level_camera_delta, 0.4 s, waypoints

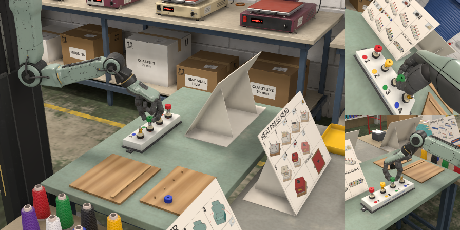R -109 889 1829, 0 100 1, 99 0 -13, 19, tips 19 37 148, 31 75 150, 8 76 150, -14 51 68. Base. Camera 988, -1 43 90, 100 2 0

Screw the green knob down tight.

R500500501500551500485t502509498i499493498m500495498r500500501 B500500500
